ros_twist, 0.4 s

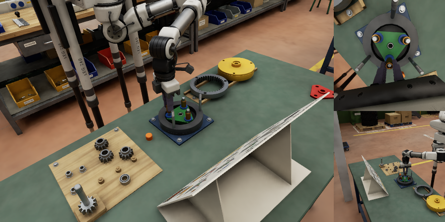R 611 -40 84, 1 1 -100, 97 -24 0, 18. Base. Camera 1132 -438 591, -62 46 -63, 64 76 -8

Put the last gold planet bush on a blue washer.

twist: {linear: {x: 0.000, y: -0.002, z: -0.034}, angular: {x: 0.00, y: 0.00, z: 0.00}}
gripper: {position: 0.008}
cmd_vel: {linear: {x: 0.000, y: 0.000}, angular: {z: 0.000}}
